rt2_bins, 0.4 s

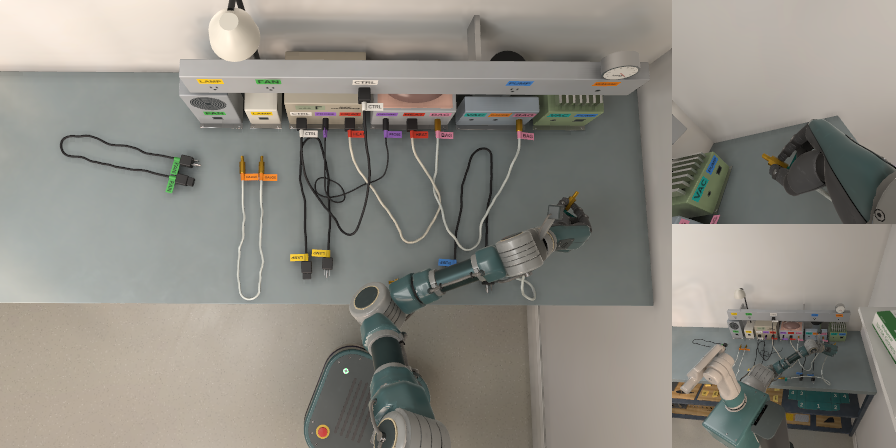R -141 -712 1025, 1 -77 -64, -100 -1 0, 1, tips 22 35 123, 16 57 125, 6 45 62, -10 43 56, -22 42 51. Base. Camera 266 -349 2125, 5 -13 -99, -93 -37 0

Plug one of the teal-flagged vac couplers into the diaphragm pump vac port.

0 133 71 81 155 118 167 255 128 128 128 128 128 128 128 128 128 128 128 128 128 128 128 128 128 128
